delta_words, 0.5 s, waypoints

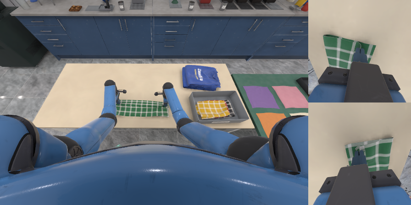R 103 837 421, 0 99 -16, -1 -16 -99, 2. L -329 837 445, 0 99 -16, 0 16 99, 2. Base. Head 0 62. Camera 863, 0 88 47, 100 0 0

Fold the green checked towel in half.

R up 1 tipaway 4 open 40 L up 1 tipaway 4 open 40 B500500500
